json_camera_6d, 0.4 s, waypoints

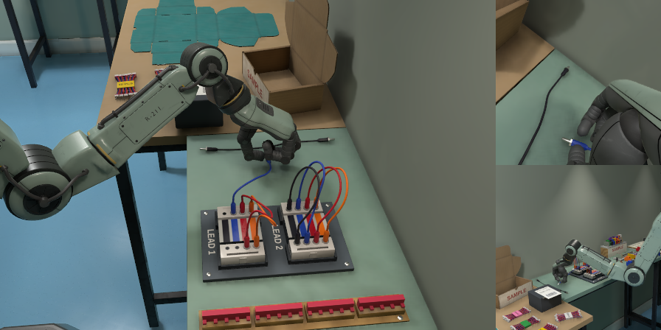R 44 -8 989, -1 79 61, 100 -1 2, 6, tips 22 39 129, 24 75 131, 8 53 90, -13 48 79. Base. Camera 633, 1 -77 -64
{"arm": {"position": [0.044, -0.008, 0.989], "rotation": [-0.026, -0.612, 0.790, 1.000, -0.011, 0.024], "gripper": 0.006, "thumb": [0.022, 0.039, 0.129], "index": [0.024, 0.075, 0.131], "middle": [0.008, 0.053, 0.090], "ring": [-0.013, 0.048, 0.079]}, "base": [0.000, 0.000, 0.000]}

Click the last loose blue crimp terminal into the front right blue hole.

{"arm": {"position": [0.044, -0.003, 0.990], "rotation": [-0.026, -0.613, 0.789, 1.000, -0.013, 0.024], "gripper": 0.006, "thumb": [0.022, 0.040, 0.129], "index": [0.024, 0.073, 0.131], "middle": [0.008, 0.053, 0.090], "ring": [-0.013, 0.049, 0.079]}, "base": [0.000, 0.000, 0.000]}
